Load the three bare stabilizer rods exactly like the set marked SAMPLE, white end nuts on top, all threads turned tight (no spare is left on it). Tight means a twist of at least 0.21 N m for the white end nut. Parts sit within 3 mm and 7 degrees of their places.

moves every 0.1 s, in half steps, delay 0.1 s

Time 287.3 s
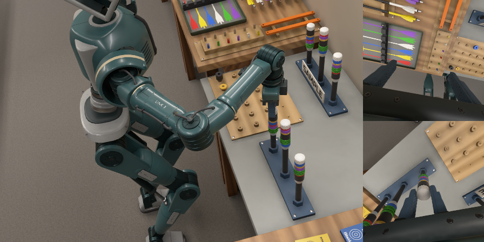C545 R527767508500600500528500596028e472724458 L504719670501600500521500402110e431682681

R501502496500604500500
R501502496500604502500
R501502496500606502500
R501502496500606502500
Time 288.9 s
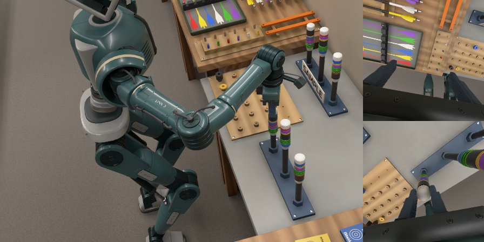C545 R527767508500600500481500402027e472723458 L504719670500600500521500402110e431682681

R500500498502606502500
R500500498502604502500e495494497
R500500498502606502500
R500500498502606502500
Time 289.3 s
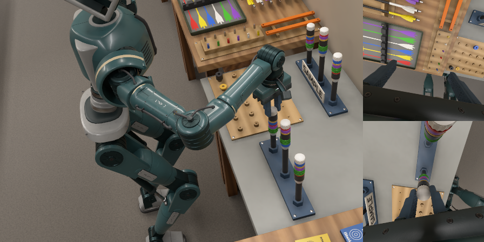C545 R527767508500600500412500452027e472723458 L504719670500600500521500402110e431682681

R500500498500606502500
R500500498500606502500
R500500498500598502500
R500500498500562502500
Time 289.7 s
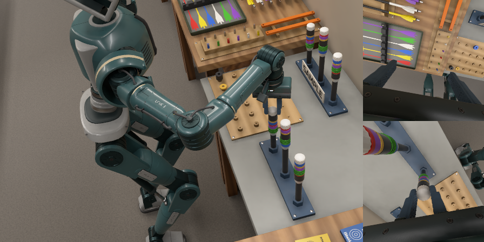C545 R527767508500600500404500529027e471723458 L504719670500600500521500402110e431682681

hold
hold
hold
R500500498500492500510
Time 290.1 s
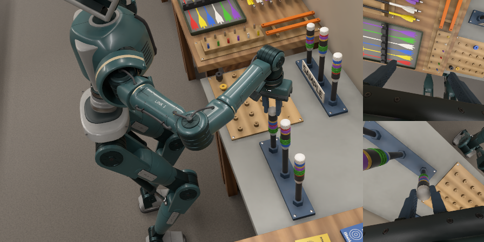C545 R527767508500600500411500545027e471723458 L504719670500600500521500402110e431682681

R500500498500476500500
R500500498500442500500e500496500
R500500500500410500500
R500500502500396500500
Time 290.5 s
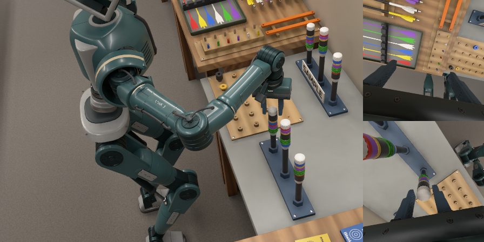C545 R527767507500600500401500517037e471723458 L504719670500600500521500402110e431682681

R500502502498394500500
R502500500500394498500
R500500500500394498500e495496497
R500500500500394498500
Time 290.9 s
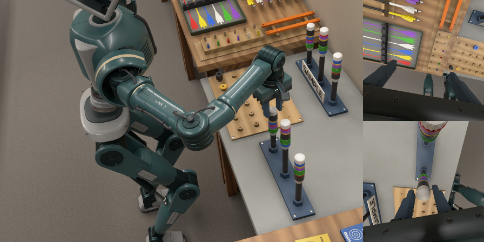C545 R527767508500600500414500450037e472723458 L504719670500600500521500402110e431682681

R500498500500394498500
R500500500500394500500
R500502500500394500500
R500500500500394498500
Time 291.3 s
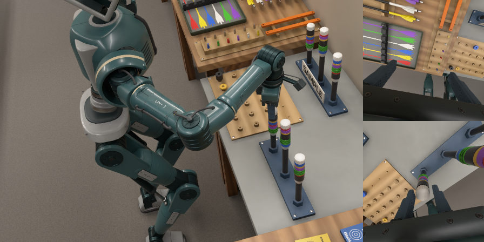C545 R527767508500600500486500401037e472723458 L504719670500600500521500402110e431682681

R500498500500394498500
R500500500500394498500e498494498
R500502500500394498500
R500500498500394498500
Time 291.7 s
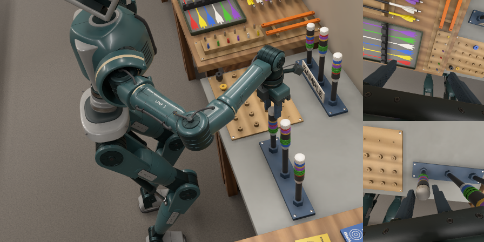C545 R527767508500600500560500420037e472723458 L504719670500600500521500402110e431682681

R500500500500394500500
R500500500500394500500
R500500500500394498500
R500500500500394498500
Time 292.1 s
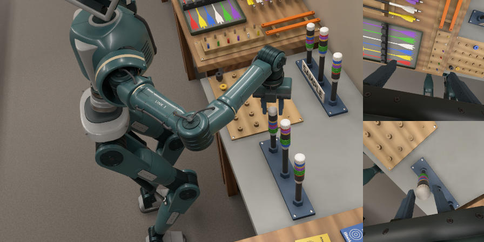C545 R527767508500600501599500487037e472724458 L504719670500600500521500402110e431682681

R500500500498394498500
R500500500498394500500e500494502
R500500500500394500500
R500498500500394500500
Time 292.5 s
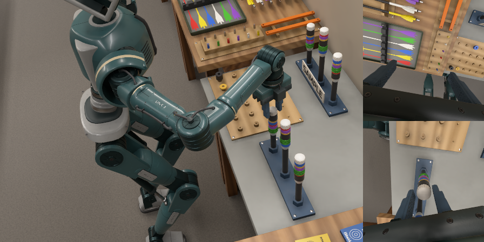C545 R527767508500600500584500554037e472724458 L504719670500600500521500402110e431682681

R500500500500394498500
R500500500500394498500
R500500500500394500500
R500500500500394500500
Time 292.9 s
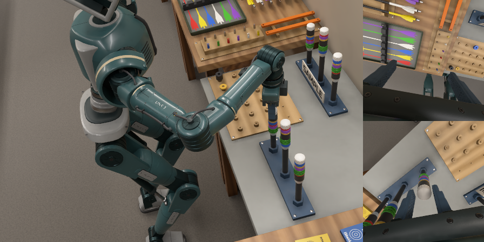C545 R527767508500600500511500599037e472724458 L504719670500600500521500402110e431682681

R500500500500402498478e498496498
R500500500500454498500
R500500500500514500500
R500502500500562502500
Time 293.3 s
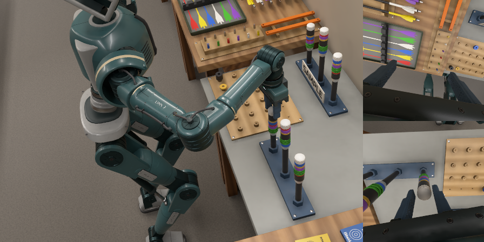C545 R527767508500600501460500592037e471724458 L504719670500600500521500402110e431682681

R500500500500592502500
R500500500500604502500
R502500498498604500500
R502500498500606500500e498494498
